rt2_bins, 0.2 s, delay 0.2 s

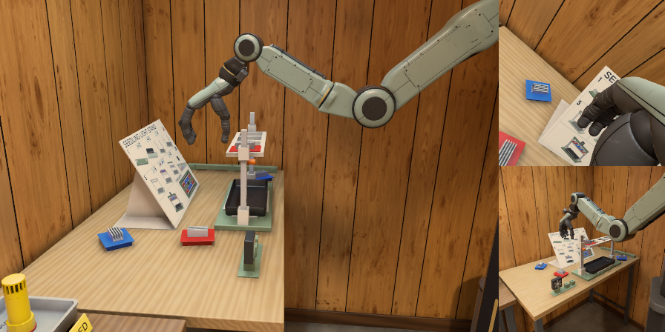R 359 662 283, 7 -7 -100, 32 95 -5, 74, tips 19 10 149, 27 102 150, 5 103 150, -17 104 146. Base. Camera -667 800 489, 93 -23 -27, -24 -97 1

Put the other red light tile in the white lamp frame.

0 118 135 94 127 122 137 91 128 128 128 128 128 128 128 128 128 128 128 128 128 128 128
